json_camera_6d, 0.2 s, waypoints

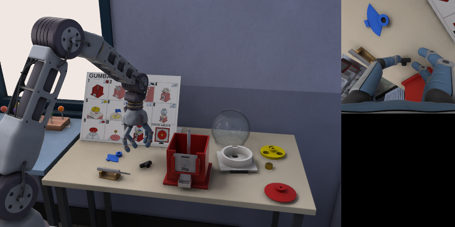R -136 122 1324, -2 95 32, 84 -16 52, 36, tips 0 0 147, 18 51 146, -18 41 147, -18 -41 147. Base. Camera 728, -1 -91 -41
{"arm": {"position": [-0.136, 0.122, 1.324], "rotation": [-0.543, -0.281, 0.791, 0.839, -0.156, 0.521], "gripper": 0.036, "thumb": [0.000, 0.000, 0.147], "index": [0.018, 0.051, 0.146], "middle": [-0.018, 0.041, 0.147], "ring": [-0.018, -0.041, 0.147]}, "base": [0.000, 0.000, 0.000]}

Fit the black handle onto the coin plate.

{"arm": {"position": [-0.127, 0.134, 1.336], "rotation": [-0.591, -0.212, 0.778, 0.803, -0.244, 0.544], "gripper": 0.039, "thumb": [0.000, 0.000, 0.146], "index": [0.018, 0.055, 0.146], "middle": [-0.018, 0.041, 0.147], "ring": [-0.018, -0.040, 0.147]}, "base": [0.000, 0.000, 0.000]}
